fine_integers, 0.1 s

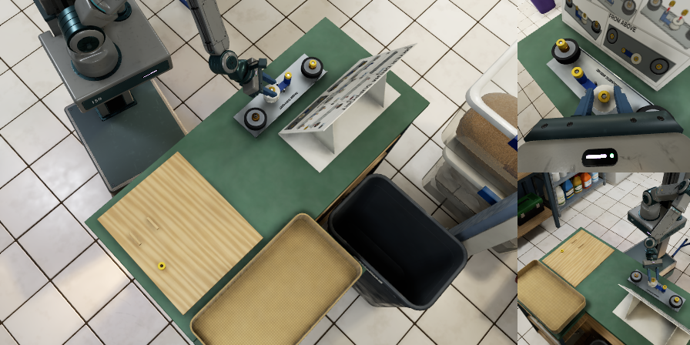R 451 444 77, 34 61 -72, 87 -49 -1, 37. Base. Camera 1082 -72 1486, -27 21 -94, 53 84 4
45082,44378,7739,-22488,-13034,-9104,3696,0,0,0

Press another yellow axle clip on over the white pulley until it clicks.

45035,44359,7706,-22483,-13012,-9093,3698,2,5,-2
